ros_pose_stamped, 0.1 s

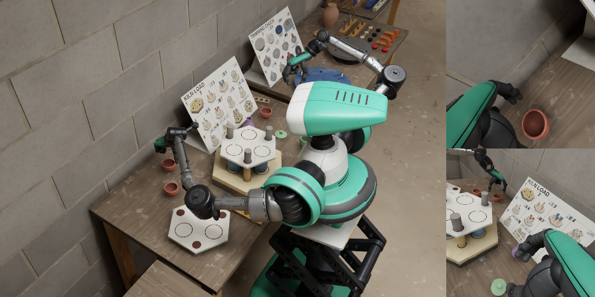R 376 -423 299, -17 30 -94, 86 50 0, 42, tips 15 18 125, 23 75 126, 6 75 125, -10 40 66, -21 39 59. L 688 84 94, -1 0 -100, -97 26 1, 85, tips 15 3 124, 24 -97 125, 6 -97 125, -10 -40 66, -21 -39 59. Base. Camera -230 993 1322, 42 -60 -68, -82 -57 -1
right_pose: {position: {x: 0.3755, y: -0.4231, z: 0.2988}, orientation: {x: -0.491, y: -0.854, z: -0.088, w: 0.151}}
right_gripper: {position: 0.0418}
right_thumb: {thumb_x: 0.0152, thumb_y: 0.0184, thumb_z: 0.1247}
right_index: {index_x: 0.0233, index_y: 0.0749, index_z: 0.1259}
right_middle: {middle_x: 0.0060, middle_y: 0.0754, middle_z: 0.1252}
right_ring: {ring_x: -0.0102, ring_y: 0.0402, ring_z: 0.0660}
right_little: {little_x: -0.0215, little_y: 0.0388, little_z: 0.0594}
left_pose: {position: {x: 0.6885, y: 0.0844, z: 0.0942}, orientation: {x: 0.610, y: -0.792, z: -0.005, w: 0.005}}
left_gripper: {position: 0.0851}
left_thumb: {thumb_x: 0.0150, thumb_y: 0.0033, thumb_z: 0.1242}
left_index: {index_x: 0.0236, index_y: -0.0969, index_z: 0.1255}
left_middle: {middle_x: 0.0064, middle_y: -0.0967, middle_z: 0.1255}
left_ring: {ring_x: -0.0101, ring_y: -0.0399, ring_z: 0.0660}
left_little: {little_x: -0.0214, little_y: -0.0387, little_z: 0.0592}
base: {forward: 0.0000, left: 0.0000, turn_left: 0.000}

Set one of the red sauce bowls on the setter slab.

right_pose: {position: {x: 0.3753, y: -0.4231, z: 0.2989}, orientation: {x: -0.491, y: -0.854, z: -0.088, w: 0.152}}
right_thumb: {thumb_x: 0.0152, thumb_y: 0.0185, thumb_z: 0.1247}
right_middle: {middle_x: 0.0060, middle_y: 0.0751, middle_z: 0.1251}
right_ring: {ring_x: -0.0103, ring_y: 0.0403, ring_z: 0.0654}
right_little: {little_x: -0.0211, little_y: 0.0389, little_z: 0.0594}
left_pose: {position: {x: 0.6949, y: 0.0864, z: 0.0725}, orientation: {x: 0.610, y: -0.792, z: -0.002, w: 0.002}}
left_thumb: {thumb_x: 0.0151, thumb_y: 0.0032, thumb_z: 0.1243}
left_index: {index_x: 0.0236, index_y: -0.0971, index_z: 0.1255}
left_middle: {middle_x: 0.0063, middle_y: -0.0970, middle_z: 0.1254}
left_ring: {ring_x: -0.0103, ring_y: -0.0401, ring_z: 0.0654}
left_little: {little_x: -0.0208, little_y: -0.0386, little_z: 0.0591}
